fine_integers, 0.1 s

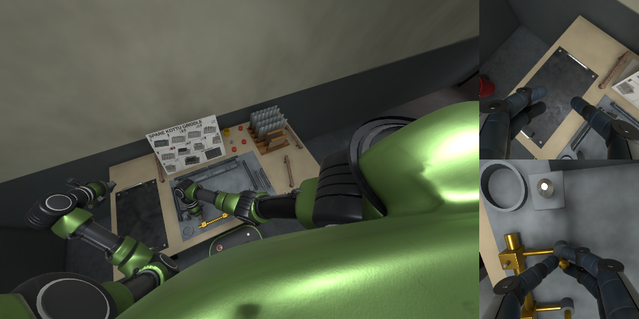R 344 117 57, 0 0 -100, 100 0 0, 2, tips 0 -9 145, 12 10 146, -12 11 147. L 481 414 356, 32 30 -90, 57 -82 -7, 30, tips 0 24 146, 12 -23 147, -12 -23 147. Base. Camera 93 -23 1003, 44 -19 -88, -39 -92 0
34386,11668,5710,22182,22185,25,202,0,-869,14540,1152,1003,14642,-1151,1083,14661,48111,41425,35611,-27567,-8488,-6011,2994,0,2379,14554,1152,-2325,14671,-1151,-2326,14671,0,0,0

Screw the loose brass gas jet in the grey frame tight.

34351,11709,5044,22176,22184,24,0,0,-746,14522,1152,879,14624,-1152,866,14593,48124,41445,35602,-27565,-8488,-6025,3002,0,2393,14516,1151,-2334,14618,-1152,-2334,14618,-2,-3,2
